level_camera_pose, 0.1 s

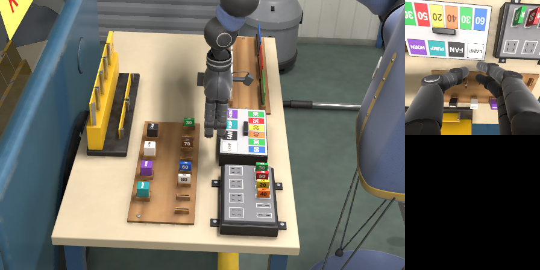R 60 966 1357, 0 100 -1, -5 -1 -100, 14, tips 0 -19 177, 15 18 178, -15 17 178. Camera 1067, 2 59 81, 100 -3 0
R515741589500600499495499400014t500500500i500500500m500500500

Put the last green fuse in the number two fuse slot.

R508741601499600500496500400014
